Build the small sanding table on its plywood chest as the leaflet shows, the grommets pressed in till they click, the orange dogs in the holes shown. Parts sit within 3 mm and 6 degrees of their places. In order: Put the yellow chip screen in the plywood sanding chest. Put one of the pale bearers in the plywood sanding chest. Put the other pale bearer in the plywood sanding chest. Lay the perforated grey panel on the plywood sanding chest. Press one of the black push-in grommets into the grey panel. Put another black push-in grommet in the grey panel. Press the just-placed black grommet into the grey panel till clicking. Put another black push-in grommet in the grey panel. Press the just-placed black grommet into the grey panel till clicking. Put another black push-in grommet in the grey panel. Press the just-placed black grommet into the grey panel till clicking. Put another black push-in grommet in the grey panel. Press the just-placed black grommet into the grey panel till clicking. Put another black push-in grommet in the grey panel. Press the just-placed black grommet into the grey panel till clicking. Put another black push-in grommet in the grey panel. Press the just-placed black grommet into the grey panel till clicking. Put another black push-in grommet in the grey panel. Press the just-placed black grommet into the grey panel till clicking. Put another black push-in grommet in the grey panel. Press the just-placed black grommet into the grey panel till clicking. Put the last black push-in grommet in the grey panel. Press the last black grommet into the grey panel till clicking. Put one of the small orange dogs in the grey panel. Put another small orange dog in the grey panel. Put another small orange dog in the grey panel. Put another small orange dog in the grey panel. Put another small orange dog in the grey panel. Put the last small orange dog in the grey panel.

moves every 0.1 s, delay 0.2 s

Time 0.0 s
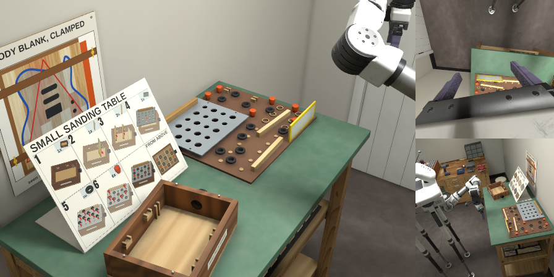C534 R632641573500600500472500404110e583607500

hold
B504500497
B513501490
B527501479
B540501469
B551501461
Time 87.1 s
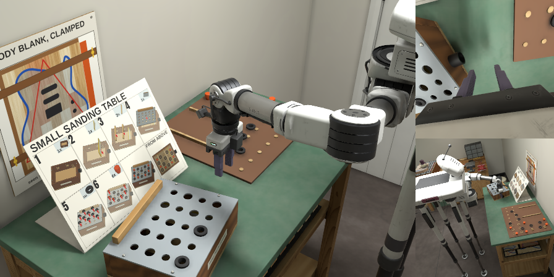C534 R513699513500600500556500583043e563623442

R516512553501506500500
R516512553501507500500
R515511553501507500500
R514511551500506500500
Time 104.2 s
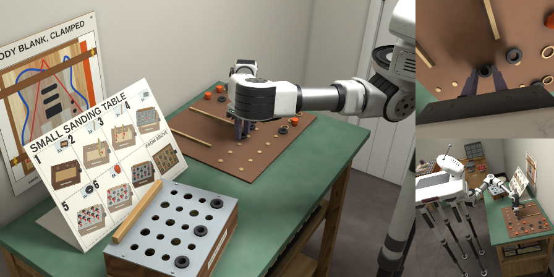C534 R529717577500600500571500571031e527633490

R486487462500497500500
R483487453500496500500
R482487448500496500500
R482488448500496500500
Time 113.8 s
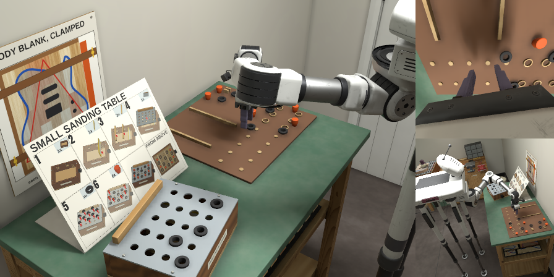C534 R534708584501600500540500592043e527625497

R506505517
R502505507
hold
R500501500
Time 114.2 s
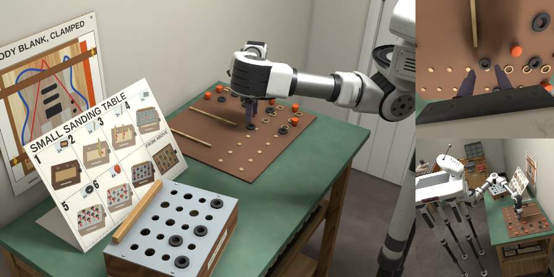C534 R537710593501600500540500592043e526627506

hold
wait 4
R500503500
R499508500
R499515500
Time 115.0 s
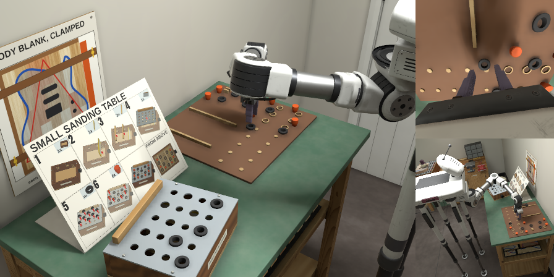C534 R537711593501600500540499592043e525627506

R499519499
R500516500
R500510500
R500505500
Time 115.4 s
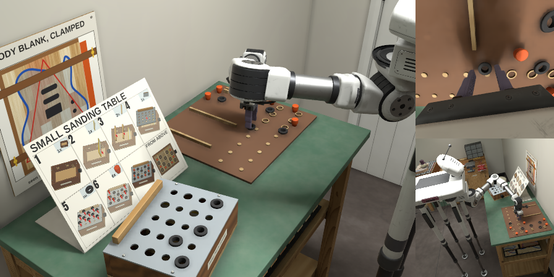C534 R537718592501600500540499592043e525631507

hold
hold
R500500500500500501460
R500500500500500501460
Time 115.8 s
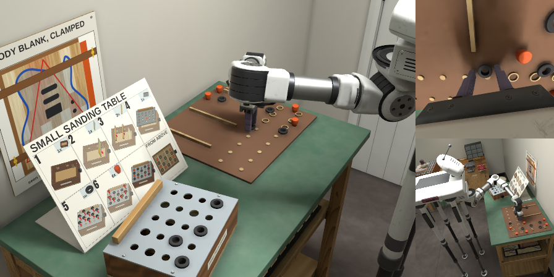C534 R537719592501600500540499592043e525631507

R500500500500500500460
R500500500500500500460
hold
hold
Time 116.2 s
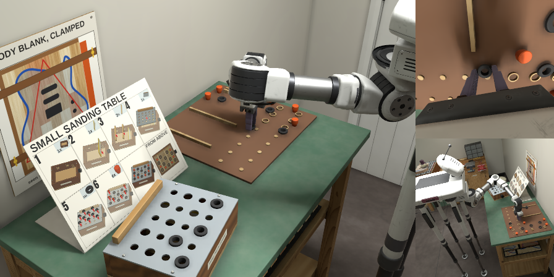C534 R537719592500600500540500592031e525631507

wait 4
R500494500
R499488498
R496486489
R492487477
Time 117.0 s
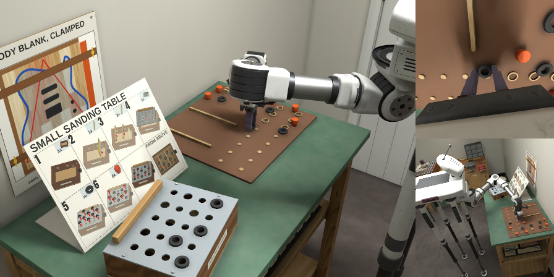C534 R537717592500600500540500592031e525630507

R487489465
R484490456
R482490451e514494450
R482490450
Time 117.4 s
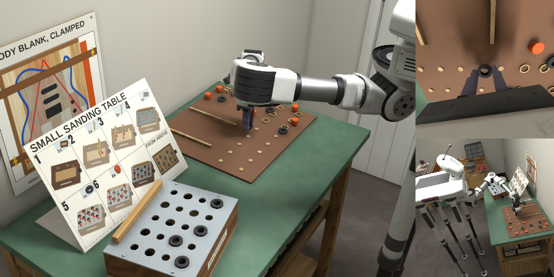C534 R532712579500600501540499592031e528625492

R482490451
R482490451
R482491450
R482491450
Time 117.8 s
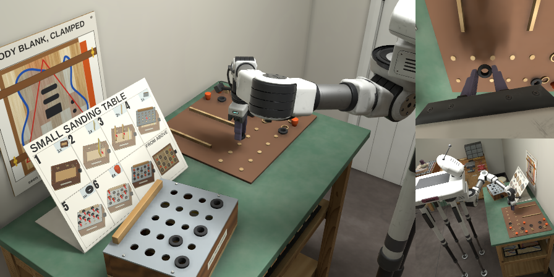C534 R524707557500600501540499592031e537622471

R482490451
R482490451
R482490451
R482490450
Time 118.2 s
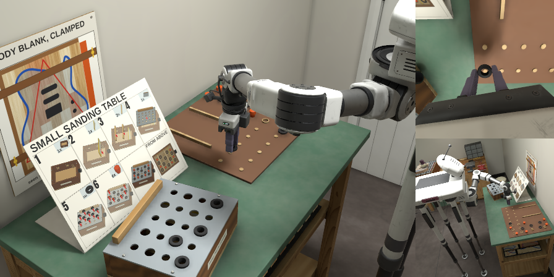C534 R517703536500600501540499592031e549619455

R482490450499500500500
R482490451
R482490451
R482490451
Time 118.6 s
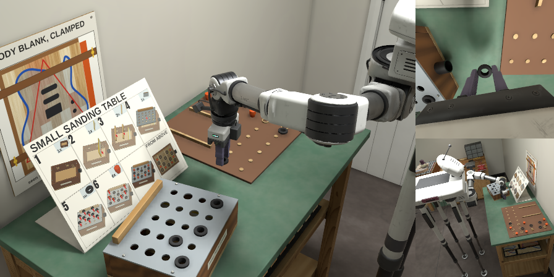C534 R508698512500600501540500592031e561618444

R482490451
R482491451
R482493450
R482495450
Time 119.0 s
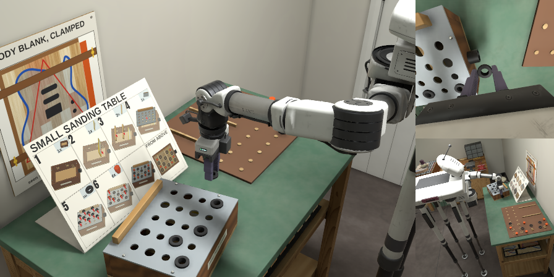C534 R501695494500600501540500592031e571618438

R483498452
R484500456
R488503467
R492506479
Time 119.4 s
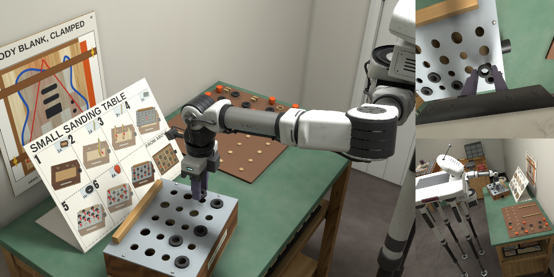C534 R494693473500600501540500592031e575620435

R496507490
R499506497500500500500
R500504500
hold
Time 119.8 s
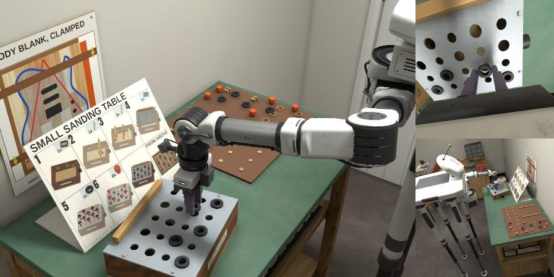C534 R492696467499600500540500592031e575622434

hold
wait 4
R500502500
R499504501
R499505501
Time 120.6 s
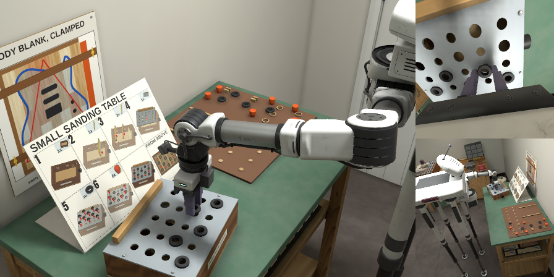C534 R492696468499600500540500592031e575623434

R500505500
R500505500
R500504500
R500503500
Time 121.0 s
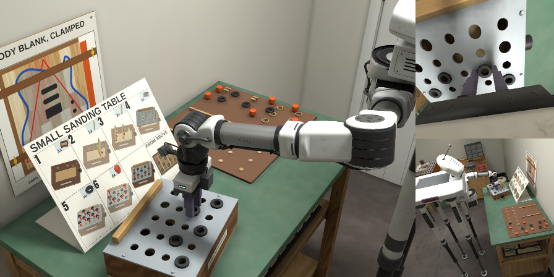C534 R492699468499600501540500592031e575624434

hold
hold
R500500500500500500510
R500500500500500500506
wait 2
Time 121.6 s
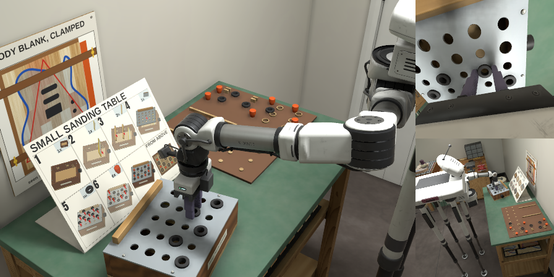C534 R492699468499600501540500592031e574624434

hold
hold
hold
hold
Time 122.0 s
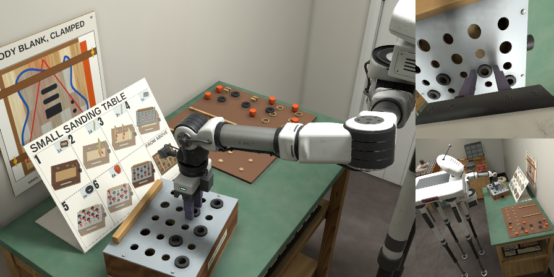C534 R492699468499600501540500592037e574624434

R500498500
R500495500
R500494500500500500482
hold
hold
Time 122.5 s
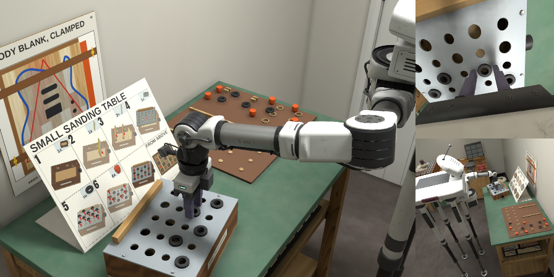C534 R492698468499600501540500592037e575623434

hold
hold
hold
hold
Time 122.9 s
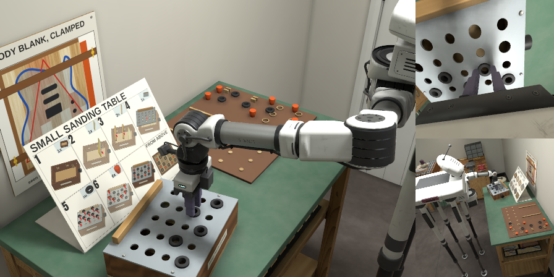C534 R492698468499600501540500592019e575623434

hold
R500502500
R500506500
R500509500
R500511500
R500513500
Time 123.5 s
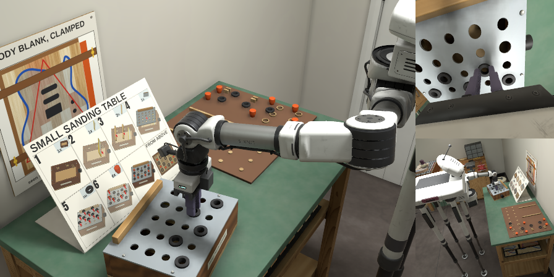C534 R491698468499600500540500592019e574624434

R500513500
R500508500
R500500500
R500496500
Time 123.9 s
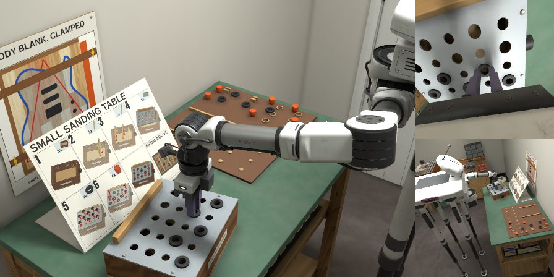C534 R492699468499600501540500592019e574624434

hold
hold
hold
hold
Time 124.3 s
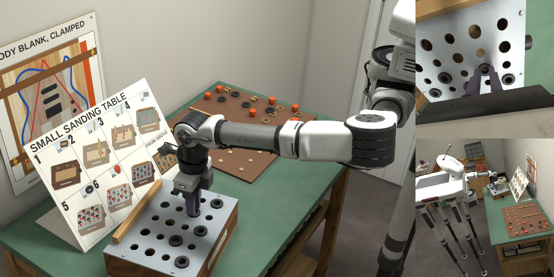C534 R492698468499600501540500592019e575623434

R501495501
R502490504500500500524e501498500
R507491512
R514496522
R520499533
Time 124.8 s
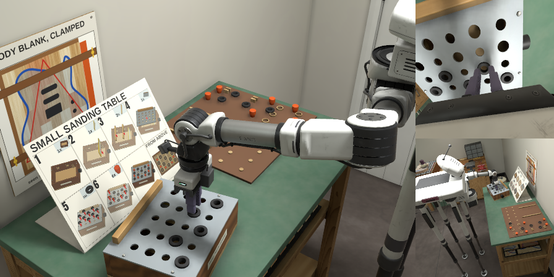C534 R493695470499600501540500592019e575622434

R525500541
R527502545
R528503545
R528504545
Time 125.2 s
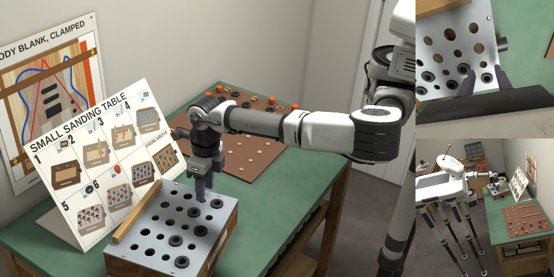C534 R501695484499600500540500592043e576619435

R528505545
R527507546
R527507546
R528507545
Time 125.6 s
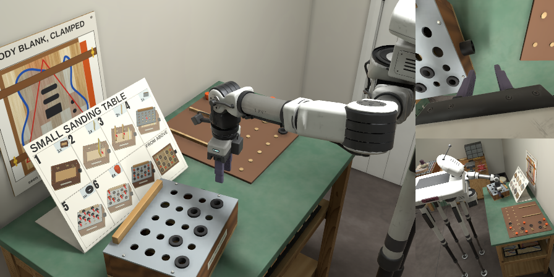C534 R513696504499600500540500592043e571616438

R528507545
R527508545e472502521
R527507546e469504525
R528507546
